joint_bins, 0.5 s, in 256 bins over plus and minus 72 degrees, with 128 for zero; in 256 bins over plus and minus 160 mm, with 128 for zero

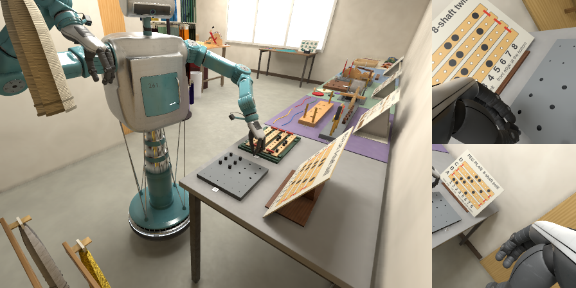R joints 70 75 -15 127 -84 103 -150, 356 -330 432, 0 0 -100, 95 30 0, 33, tips 15 23 124, 24 71 125, 6 70 125. L joints 68 42 -84 89 41 -51 52, 571 204 69, 0 0 -100, -99 16 0, 7, tips 15 -35 124, 24 -58 126, 6 -56 125. Torso joints 358. Base. Camera 1042 -542 595, -60 62 -50, 70 71 4

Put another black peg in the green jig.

128 128 128 128 128 128 128 87 128 128 128 128 128 128 128 128 128 128 154 126 126 150 148 100 0 128 128 128 128 128 128 128 128 128 127 128 128 128
